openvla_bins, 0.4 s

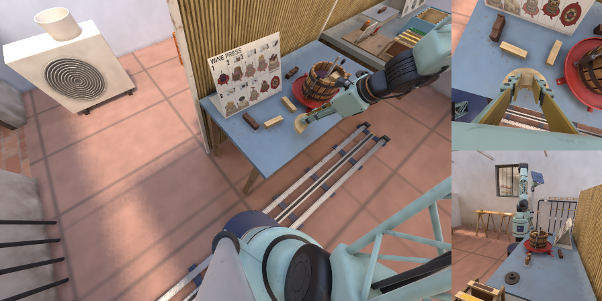R 394 -156 718, -27 16 95, 71 -63 31, 32. Base. Head 31 64. Camera 1445, 0 -44 -90

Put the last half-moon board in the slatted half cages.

147 56 83 128 130 133 30 128 128 128 128 128
